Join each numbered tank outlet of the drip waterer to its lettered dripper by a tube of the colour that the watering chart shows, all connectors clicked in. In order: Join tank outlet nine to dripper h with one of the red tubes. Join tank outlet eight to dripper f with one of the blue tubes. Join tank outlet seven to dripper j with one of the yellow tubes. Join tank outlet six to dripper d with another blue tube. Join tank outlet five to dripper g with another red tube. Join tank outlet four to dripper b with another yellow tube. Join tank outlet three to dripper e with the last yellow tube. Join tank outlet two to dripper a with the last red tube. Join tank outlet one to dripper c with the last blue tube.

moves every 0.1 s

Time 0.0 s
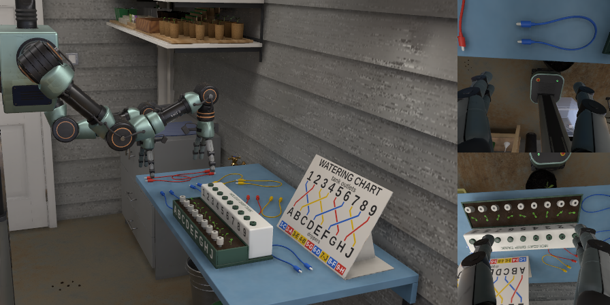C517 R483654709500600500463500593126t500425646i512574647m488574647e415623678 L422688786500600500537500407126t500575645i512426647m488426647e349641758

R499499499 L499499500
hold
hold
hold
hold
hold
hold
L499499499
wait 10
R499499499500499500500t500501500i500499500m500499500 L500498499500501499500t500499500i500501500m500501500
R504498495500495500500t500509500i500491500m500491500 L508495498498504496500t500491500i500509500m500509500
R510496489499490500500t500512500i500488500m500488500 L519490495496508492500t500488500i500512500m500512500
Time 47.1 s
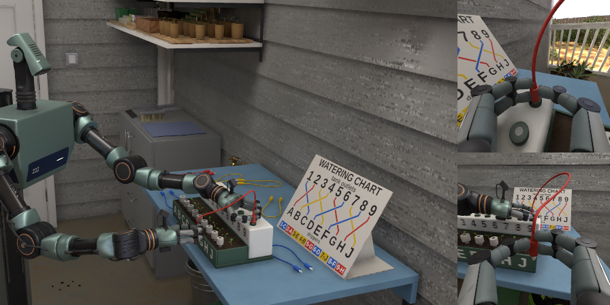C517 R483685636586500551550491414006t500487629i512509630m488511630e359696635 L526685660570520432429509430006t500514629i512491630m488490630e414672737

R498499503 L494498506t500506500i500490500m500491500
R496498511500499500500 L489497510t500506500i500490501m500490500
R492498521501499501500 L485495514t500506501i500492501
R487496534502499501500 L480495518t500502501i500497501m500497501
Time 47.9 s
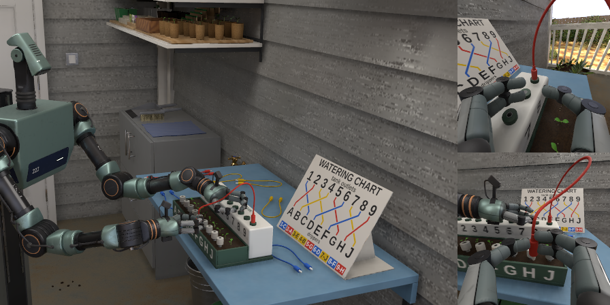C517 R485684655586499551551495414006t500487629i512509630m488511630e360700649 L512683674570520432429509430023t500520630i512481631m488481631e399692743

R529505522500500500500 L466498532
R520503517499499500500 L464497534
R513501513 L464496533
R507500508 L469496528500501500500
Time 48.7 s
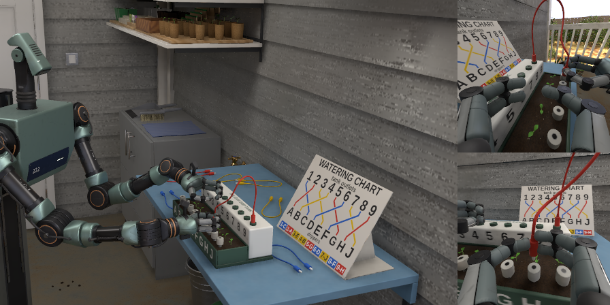C517 R495687663586499551551495414006t500487629i512509630m488511630e368694653 L493682693570520431429509430023t500520630i512481631m488481631e384705755

L499499500
hold
hold
hold
R498498499 L500500499
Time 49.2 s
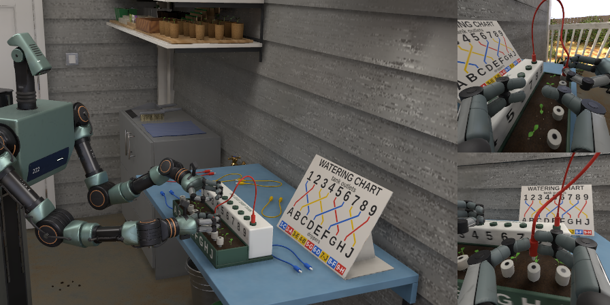C517 R495687663586499551551495414006t500487629i512509630m488511630e368694653 L493682693570520431429509430023t500520630i512481631m488481631e384705755

hold
R499499500
hold
hold
hold
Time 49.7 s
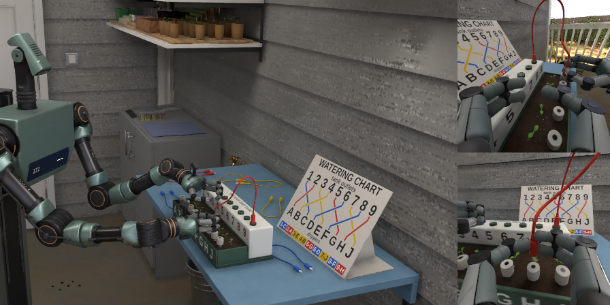C517 R495687663586499551551495414006t500487629i512509630m488511630e368694653 L493682693570520431429509430023t500520630i512481631m488481631e384705755

R499501501
R499504501499500500500
R499506501
R499507500
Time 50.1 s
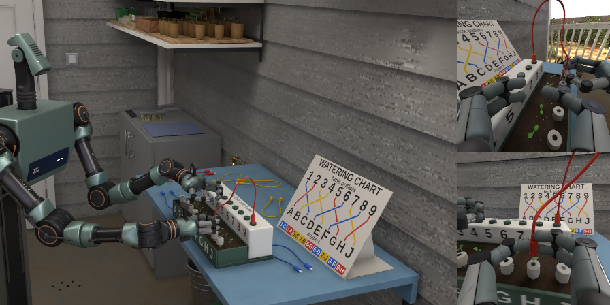C517 R496689663586499551551495414006t500487629i512509630m488511630e368694653 L493682693570520431429509430023t500520630i512481631m488481631e384705755

R498507500
R498507500
R499506501500500501500
R499507500
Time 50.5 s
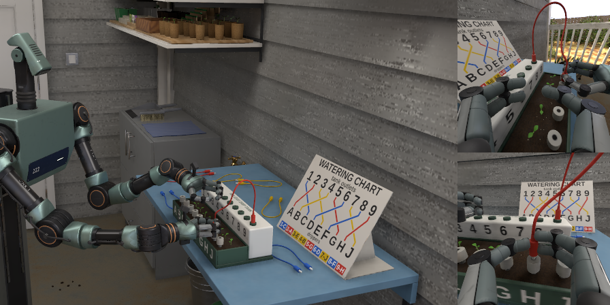C517 R495691663586500551551495414006t500487629i512509630m488511630e368694653 L493682693570520431429509430023t500520630i512481631m488481631e384705755

R499509500500500502500
R499511500
R500512501
R499513500
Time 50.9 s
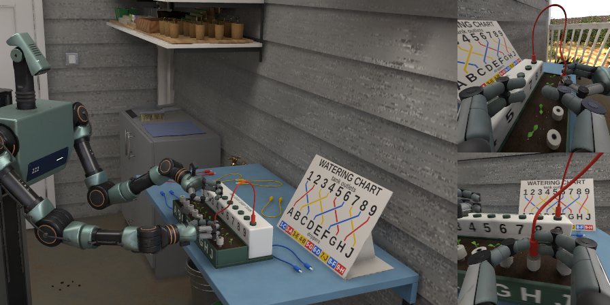C517 R496693663586500551551495414006t500487629i512509630m488511630e368694653 L492682693570520431429509430023t500520630i512481631m488481631e384705755

R499514500499500503500
R500514500
R499512501500500501500
R499512500502500498500
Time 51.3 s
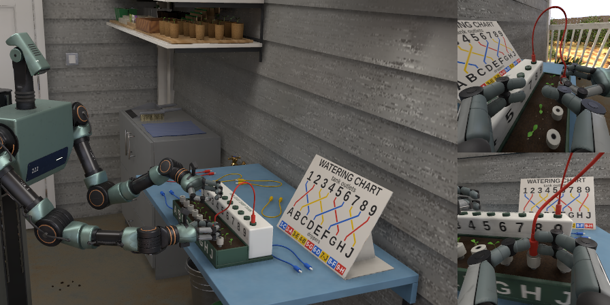C517 R495694663586500551551496414006t500487629i512509630m488511630e368693652 L492681693570520431429509430023t500520630i512481631m488481631e384705755

R499509500
R499505500500500501500
R499504500499500502500
hold
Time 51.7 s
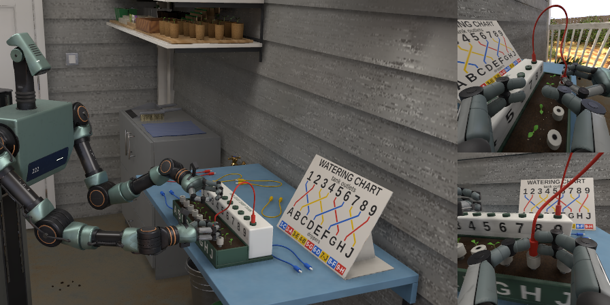C517 R495694663586500551551496414006t500487629i512509630m488511630e368694652 L493682693570520431429509430023t500520630i512481631m488481631e384705755

hold
R499502500t500513492 L500499509505502498500
R498499500t500508495i500495497m500493496 L501500519510505497500
R494498497t500498499i500505500m500503499 L502499532517509495500
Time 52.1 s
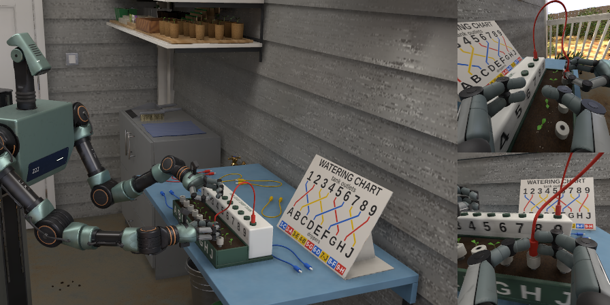C517 R495694663586501551551496414007t500487629i512509630m488512630e368694653 L493682698567524430426518435023t500520630i512481631m488481631e386705759

R489497493t500491501i500511500m500510500 L500498541522512494500
R482496489t500490502i500513500m500510500 L497496550526515494500
R477494487t500492501i500509501 L494495554528517495500
R470494482t500497500 L492493559528519496500
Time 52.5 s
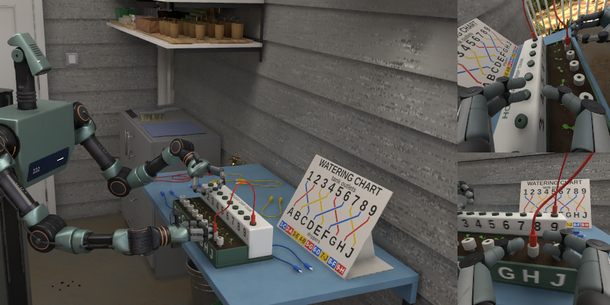C517 R488692658586501551551496414027t500477630i512521630m488521630e363698651 L492681718555545430418544464023t500520630i512481631m488481631e397700781

R465493479m500501500 L490493561527520498500
R461491482500495500500 L487494562526520499500
R461488490500489500500 L484494562524520500500
R472483506500480500500 L482498562523520501500
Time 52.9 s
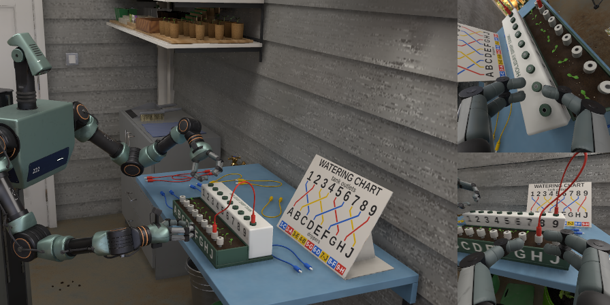C517 R473689653581501559559496419028t500477630i512522631m488522631e352703644 L487680744537568437414552506023t500520630i512481631m488481631e404686804

R485479521501473500500 L481503561522520501500
R490474526501471499500 L480507561521521501500
R488475522501473498500 L479509559520521501500
R487477515500478497500 L476508557518521502500
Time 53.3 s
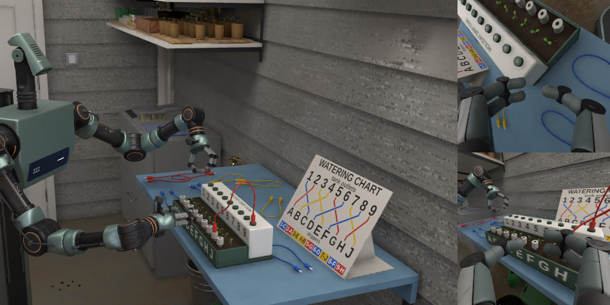C517 R468680663553500585585495447028t500477630i512522631m488522631e362696640 L479683770520585451422544544023t500520630i512481631m488481631e403675820

R488482509500484498500 L476505551515520502500
R492490504 L480502540512517503500
R496496501500497500500 L485501528508512502500
L491499514504507501500
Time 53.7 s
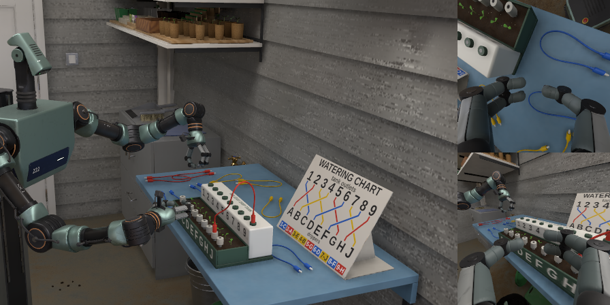C517 R465676665544499590590494457028t500477630i512522631m488522631e366692638 L472685785508592461433534565023t500520630i512481631m488481631e400668828

L495499505
L498499500501500500500
hold
hold
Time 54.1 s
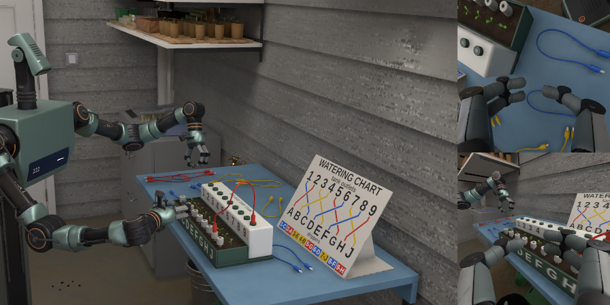C517 R465676665544499590590494457028t500477630i512522631m488522631e366692638 L472685786508592462433533566023t500520630i512481631m488481631e399667829

hold
hold
hold
L498499498
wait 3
R499498500 L498497500
R499493500e501493500 L498492500e502496497
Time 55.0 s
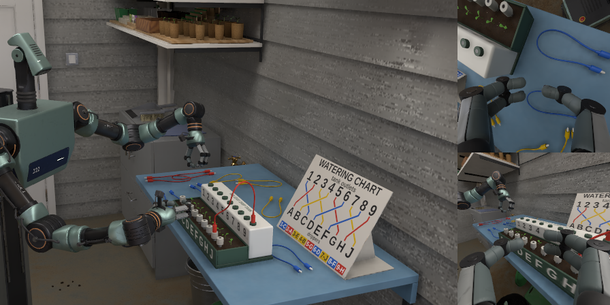C517 R465676665544499590590494456028t500477630i512522631m488522631e366692638 L472685786508592462433533566023t500520630i512481631m488481631e399667829

R499486499e501485500 L499485500e502489497
R498479499e501479500 L499479499e502483496
R498474499e501477499 L498474499e503480496
R498472499e502476499 L498472499e504479496
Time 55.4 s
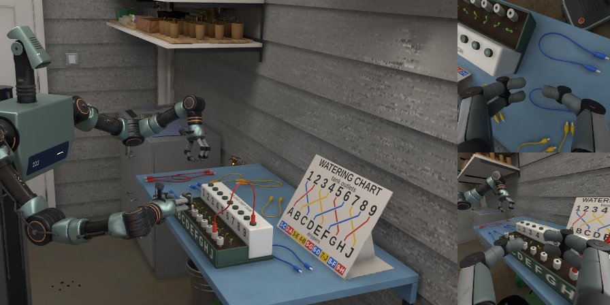C517 R465669665544499590590494456028t500477630i512522631m488522631e366685638 L472677786508592462433533566023t500520630i512481631m488481631e400660829

R499475499e502477500 L498475500e503480497
R499477500e501478500 L498477500e502481497
R498480500e501479500 L498480500e502482497
R498479499e501479500 L498479499e502482497
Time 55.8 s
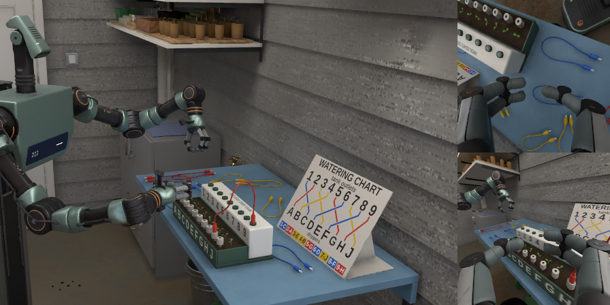C517 R465659665544499590590494456028t500477630i512522631m488522631e366677638 L472668786508592462433533566023t500520630i512481631m488481631e400651829

R498480499e501478500 L498480499e502482497
R498479499e501478500 L498479499e502481497
R498478500e501477500 L498478500e502480497
R499479500e501477500 L498478500e502481497
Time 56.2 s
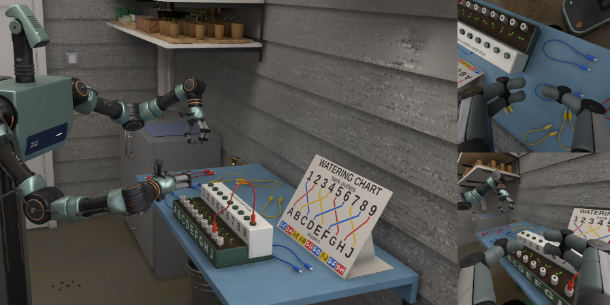C517 R465651665544499590590494457028t500477630i512522631m488522631e366668638 L472659786508592462433533566023t500520630i512481631m488481631e400643829

R499477499e502477500 L498477500e502480497
R499478499e501478500 L498478499e502481497
R498479499e501478500 L498479499e502481497
R498484499e500479500 L498484499e500483498
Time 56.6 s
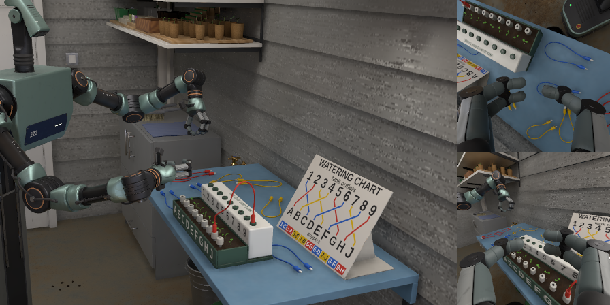C517 R465642665544499590590494456028t500477630i512522631m488522631e366660638 L472651786508592462433533566023t500520630i512481631m488481631e400634829

R498490499e500484500 L498490500e500488498
Re501492500 Le501495498
hold
L499498499
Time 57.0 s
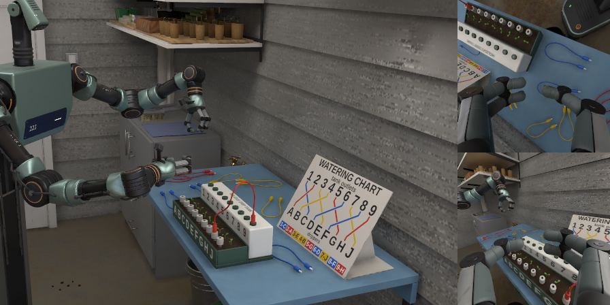C517 R465640665544499590590494457028t500477630i512522631m488522631e366656638 L472649786508592462433533566023t500520630i512481631m488481631e399631829

hold
hold
B499500498
B498501490
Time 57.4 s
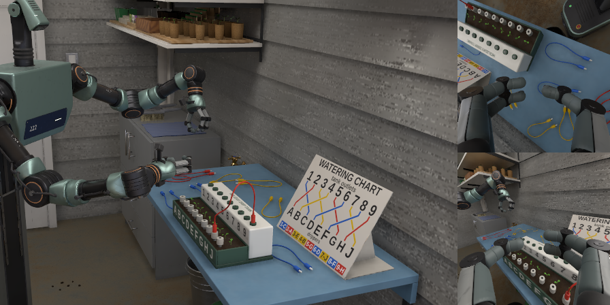C517 R465640665544499590590494456028t500477630i512522631m488522631e366656638 L472648785508592462433533566023t500520630i512481631m488481631e400631829

B495502479
B492504466
B489505455
B487506445
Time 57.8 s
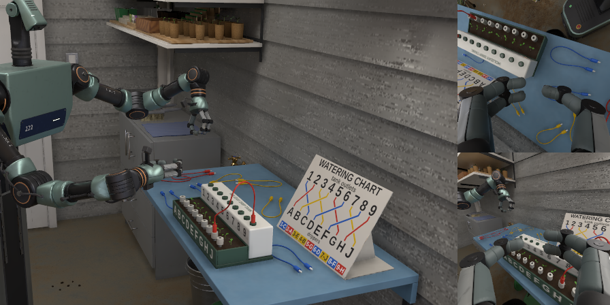C517 R458640654551499586586494449028t500477630i512522631m488522631e356656637 L475648774504592461439533572023t500520630i512481631m488481631e406631824

B485507437
B483508429
B482509423
B481510418
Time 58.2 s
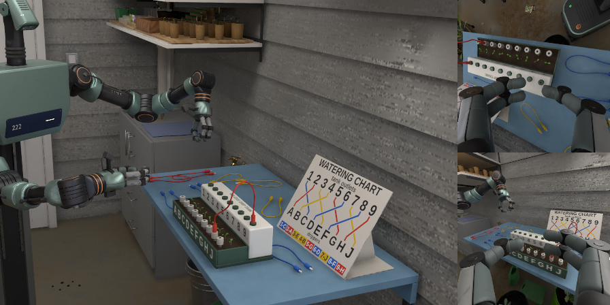C517 R437640634567499574574494433028t500477630i512522631m488522631e334656636 L477648748497592461454533582023t500520630i512481631m488481631e419631810

B481510416
B481510417
B482509420
B482509422
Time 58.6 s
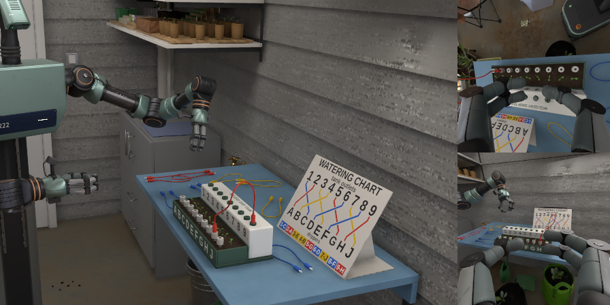C517 R406640615583499556556494417028t500477630i512522631m488522631e307656641 L472648716488592463475533591023t500520630i512481631m488481631e431631790

B484508429
B485507435
B487506444
B489505455
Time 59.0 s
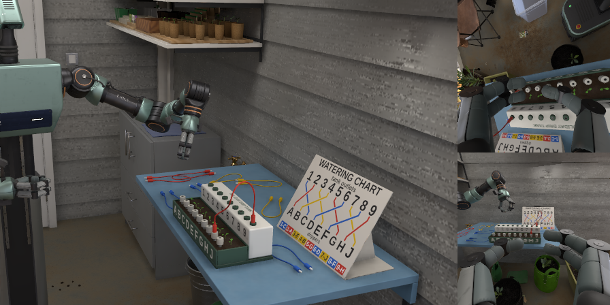C517 R380640605592499540540494408028t500477630i512522631m488522631e288656649 L464648692481592466492533594023t500520630i512481631m488481631e437631772

B491504465
B495502478
hold
hold
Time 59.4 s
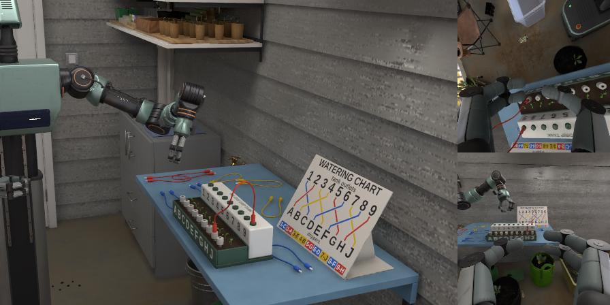C517 R369640603594499533533494406028t500477630i512522631m488522631e280656654 L459648684479592467499533594023t500520630i512481631m488481631e438631765

hold
hold
R498498502
hold
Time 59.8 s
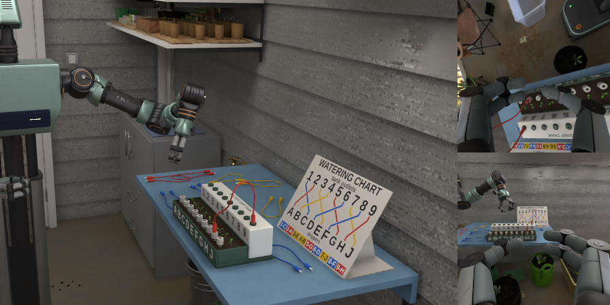C517 R370640602594499533533494406028t500477630i512522631m488522631e280656654 L460648683478592467499533594023t500520630i512481631m488481631e438631765

hold
hold
hold
B501500500
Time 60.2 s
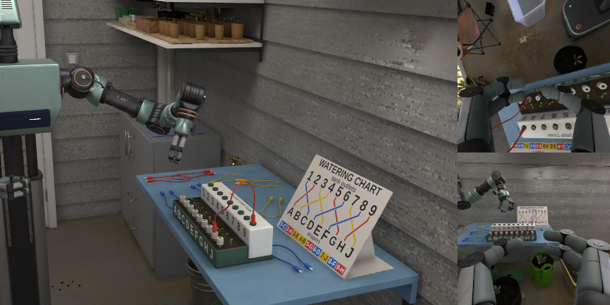C517 R370640603594499533533494406028t500477630i512522631m488522631e280656654 L459648684479592467499533594023t500520630i512481631m488481631e438631765

B506500500
B512500499
B520500499
B527500499
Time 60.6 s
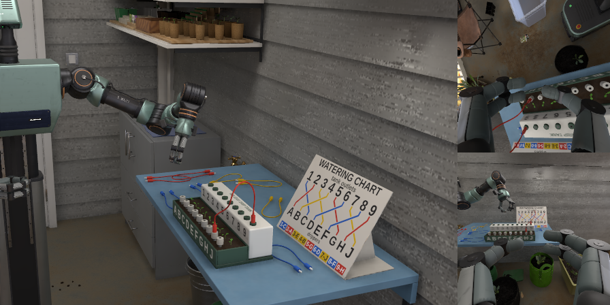C517 R371639599594499533533494406028t500477630i512522631m488522631e282656650 L461648680479592467499534594023t500520630i512481631m488481631e440631761

B534499499
B540499499
B546499498
B551500498
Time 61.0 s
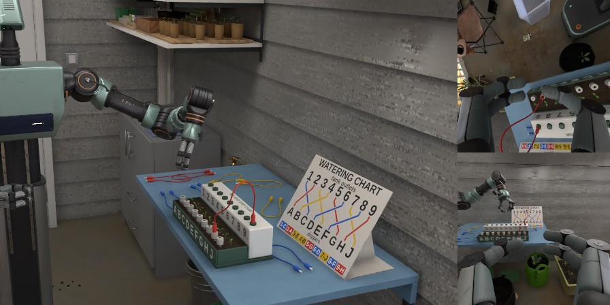C517 R378640584594499533533494406028t500477630i512522631m488522631e289656636 L468648665478592467499533594023t500520630i512481631m488481631e447631746

B556500498
B558500498
B562499498
B565499497
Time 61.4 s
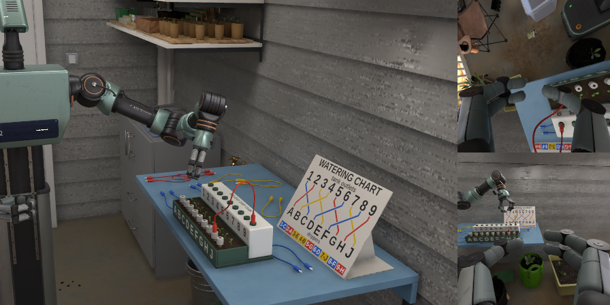C517 R388640563595499532532494405028t500477630i512522631m488522631e299656615 L478649643478592467500533594023t500520630i512481631m488481631e458631724

B568499497
B569499497
B567499498
B567499498
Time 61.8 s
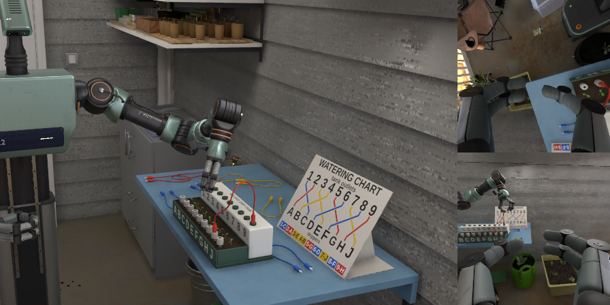C517 R399640536595499531531494405028t500477630i512522631m488522631e310656589 L490648616478592468501533594023t500520630i512481631m488481631e470631698

B565499498
B563499498
B561500498
B558500497
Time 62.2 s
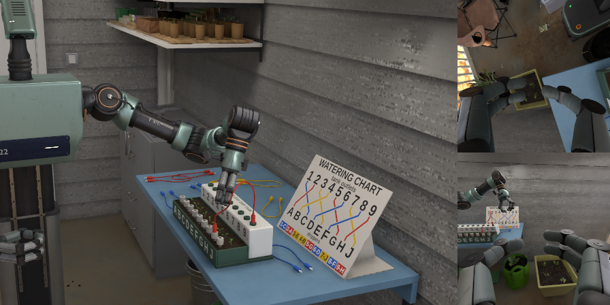C517 R409640513595499531531494405028t500477630i512522631m488522631e321656566 L500648592478592468501533594023t500520630i512481631m488481631e481631674

B554499497
B548499498
B543499499
B536500499
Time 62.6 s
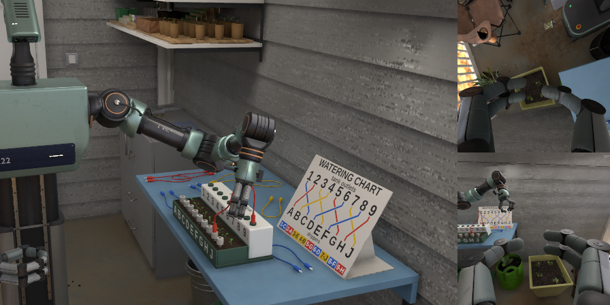C517 R417640494595499530530494405028t500477630i512522631m488522631e329656548 L509649572477592468502533594023t500520630i512481631m488481631e490631655

B530500499
B522500499
B516500499
B508500500
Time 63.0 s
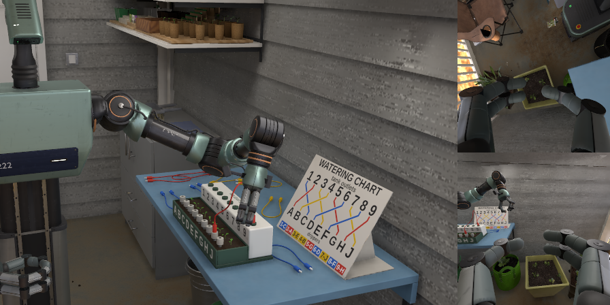C517 R421640485595499530530494405028t500477630i512522631m488522631e333656539 L513649562477592468502533594023t500520630i512481631m488481631e494630646

hold
hold
hold
hold
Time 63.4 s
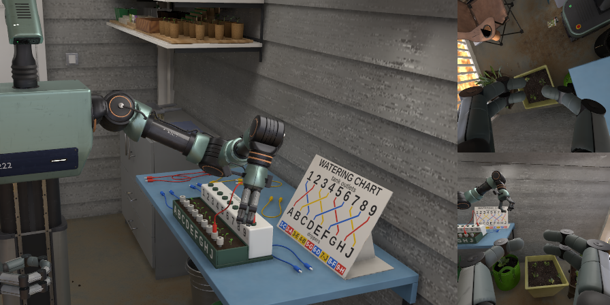C517 R420639485595499530530494405028t500477630i512522631m488522631e333656538 L513648563478592468502534594023t500520630i512481631m488481631e495631645

hold
hold
hold
hold
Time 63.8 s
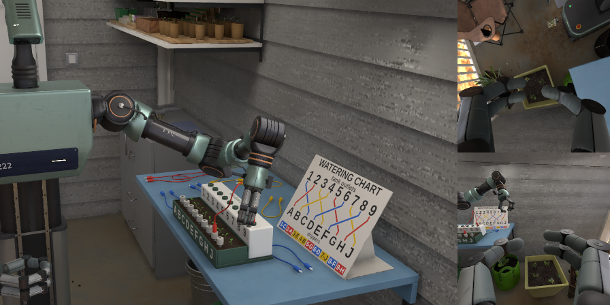C517 R421640484595499530530494405028t500477630i512522631m488522631e333656538 L513648562477592468502533594023t500520630i512481631m488481631e495631645

hold
hold
L504505506500503499500
L510513512501506498500
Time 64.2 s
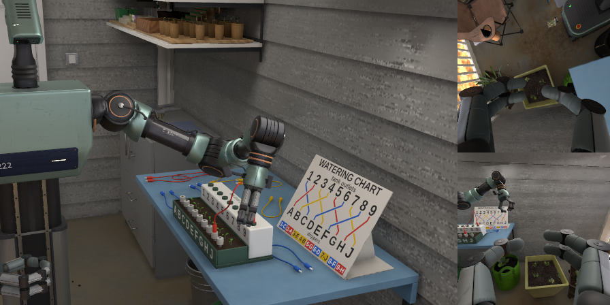C517 R421640484595499530530494405028t500477630i512522631m488522631e333656538 L514649563477592468504533594023t500520630i512481631m488481631e495631645

L517522521502510497500
L523528529502514497500
L527532535502517496500
L530534539501519494500
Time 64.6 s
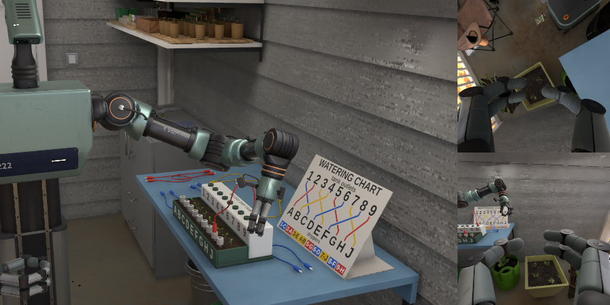C517 R421640484595499530530494405028t500477630i512522631m488522631e333656538 L523660573476594475522531593023t500520630i512481631m488481631e495628652

L531534540500520492500
L532533539499521490500
L533532538499522488500
L533532538499523487500
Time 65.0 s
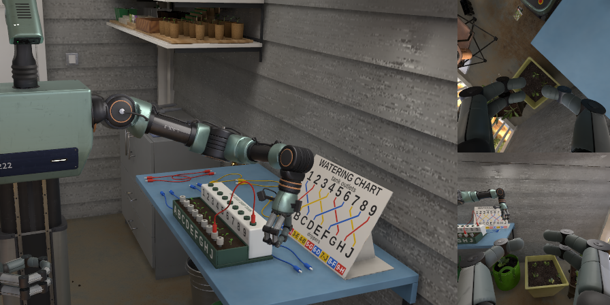C517 R421640484595499530530494405028t500477630i512522631m488522631e333656538 L538675589481596480552527581023t500520630i512481631m488481631e495624660

L531532539500522487500
L527532542502521488500
L523533546503520490500
L519533548504518492500
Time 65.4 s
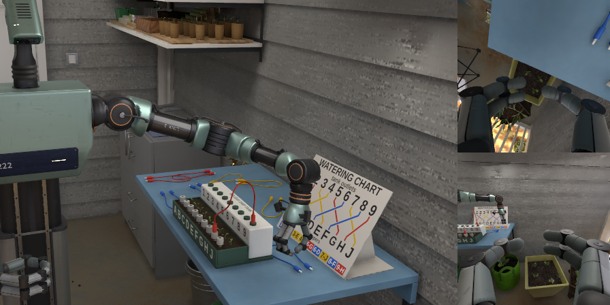C517 R421640484595499530530494405028t500477630i512522631m488522631e333656538 L550689606491599485577516562023t500520630i512481631m488481631e494622665

L515531550505516493500
L511529550506514494500
L509525549507513495500
L507522546507511496500
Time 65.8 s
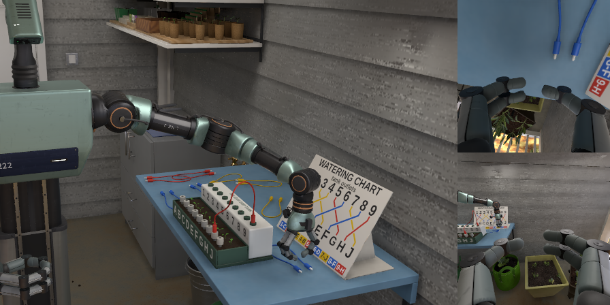C517 R421640484595499530530494405028t500477630i512522631m488522631e333656538 L557702626497600494589505545023t500520630i512481631m488481631e493620669

L505516538505509497500
L503509527504506498500
L501503516
L499500506501501499500
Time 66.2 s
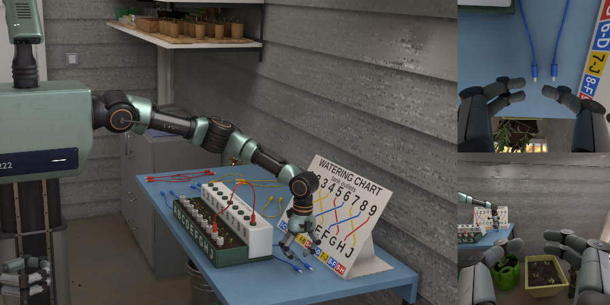C517 R421640484595499530530494405028t500477630i512522631m488522631e333656538 L559707638500600500593500536023t500520630i512481631m488481631e492620671

hold
hold
hold
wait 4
L496505505
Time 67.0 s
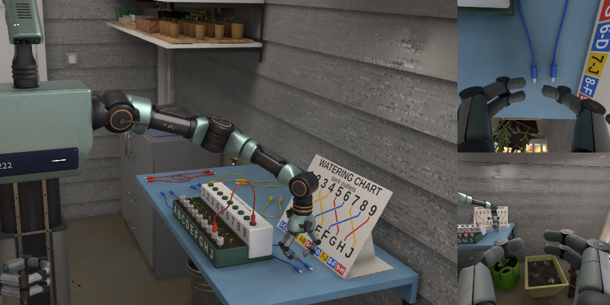C517 R421640484595499530530494405028t500477630i512522631m488522631e333656538 L559707638500600500593500536023t500520630i512481631m488481631e492620671

L494512509
L493518510
L494518508500499500500
L495514505
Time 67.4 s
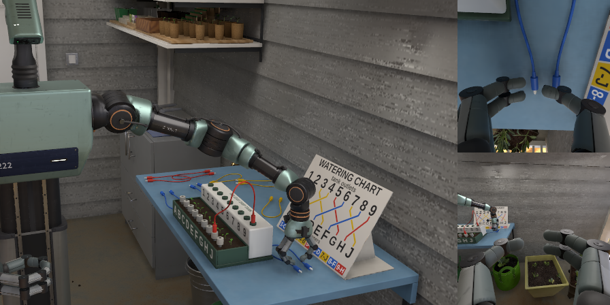C517 R421640484595499530530494405028t500477630i512522631m488522631e333656538 L558714641500600500593500537023t500520630i512481631m488481631e491624672

L495510502
L494507500
L493504498
L492503498
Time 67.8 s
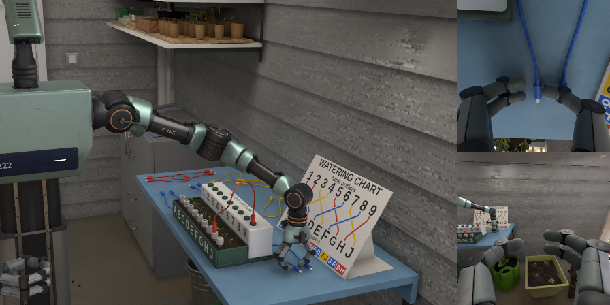C517 R421640484595499530530494405028t500477630i512522631m488522631e333656538 L556718641500600500593500537023t500520630i512481631m488481631e490627671

L492503498
L493504499
L495505499
hold
